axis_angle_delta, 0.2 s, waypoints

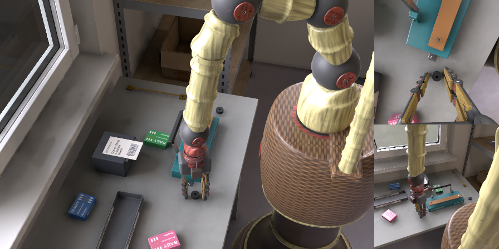R 390 171 775, 0 0 -100, -95 -30 0, 43. Camera 233 1126 2098, 13 -68 -72, -99 -17 -1

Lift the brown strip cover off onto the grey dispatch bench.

position: 0.0 0.0 0.0; rotation: 0.55 -0.57 0.62 0.1; gripper: 4.5
